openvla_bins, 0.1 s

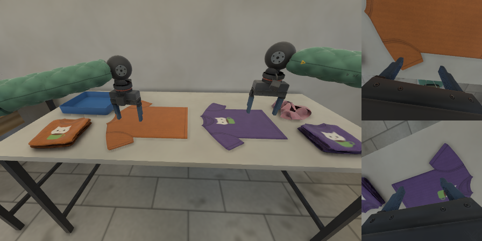R 333 -39 598, 0 85 53, -99 -9 14, 91. L -225 -14 641, 0 85 53, 99 9 -14, 91. Base. Camera 443, 0 -85 -53

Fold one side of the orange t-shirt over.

114 131 131 130 139 134 197 124 130 126 128 139 135 197 128 128 128
